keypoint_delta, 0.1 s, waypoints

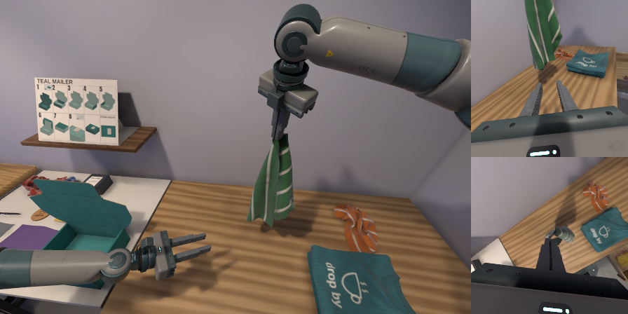R 121 263 469, 5 94 33, 66 21 -72, 2. L -107 622 342, 82 37 45, 48 0 -88, 38. Base. Head 8 36. Camera 1673, 0 59 81, 100 0 0

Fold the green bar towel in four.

R511500498507500496495500499 L512507495501494503500494502 B500500500 E499501
